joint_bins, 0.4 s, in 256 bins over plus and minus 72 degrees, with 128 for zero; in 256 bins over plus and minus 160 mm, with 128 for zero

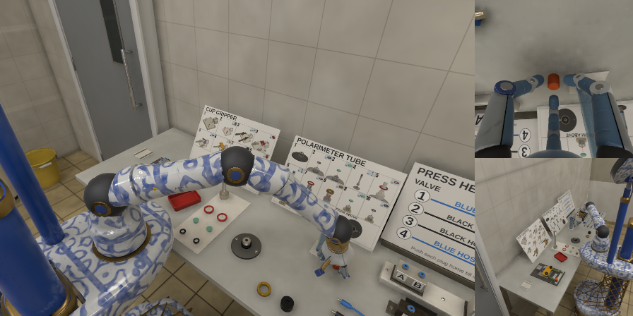R joints 51 67 -9 62 37 41 -130, 487 -510 832, 36 -6 -93, 61 77 19, 37, tips 0 -27 147, 23 13 146, -23 13 146. Torso joints 584. Base. Camera -168 -576 1631, 66 49 -57, 61 -79 2

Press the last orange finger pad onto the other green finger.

128 131 128 125 128 128 129 66 128 128 128 128 128 128 128 128 128 128 128 128 128
